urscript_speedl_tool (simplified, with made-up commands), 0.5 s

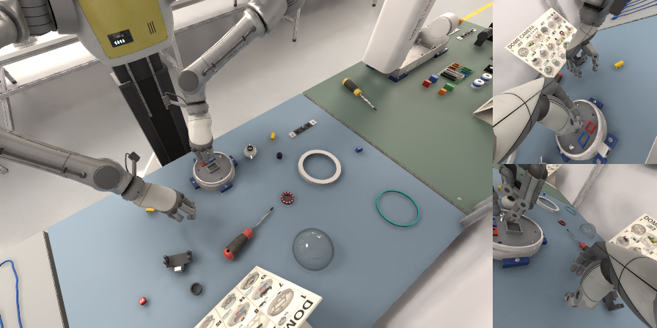R -221 666 315, 13 99 -1, 96 -13 -25, 44, tips 14 21 134, 25 81 135, 7 81 135, -11 44 71. L -166 627 485, 0 100 0, -17 0 99, 0, tips 17 -40 135, 18 -61 136, 7 -47 74, -11 -44 66. Base. Camera 705, -3 81 59, 100 4 0

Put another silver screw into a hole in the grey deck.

right: speedl(in_tool([0.000, 0.000, 0.000, 0.00, 0.00, 0.00]), a=5)
right: rq_move(146)
right: set_thumb([0.000, 0.000, 0.000])
right: set_index([0.000, 0.000, 0.000])
right: set_middle([0.000, 0.000, 0.000])
right: set_ring([0.000, 0.000, 0.000])
left: speedl(in_tool([0.043, -0.014, 0.018, 0.00, 0.00, 0.03]), a=5)
left: rq_move(255)
left: set_thumb([0.000, 0.000, 0.000])
left: set_index([0.000, 0.000, 0.000])
left: set_middle([0.000, 0.000, 0.000])
left: set_ring([0.000, 0.000, 0.000])
set_base([0.000, 0.000, 0.000])
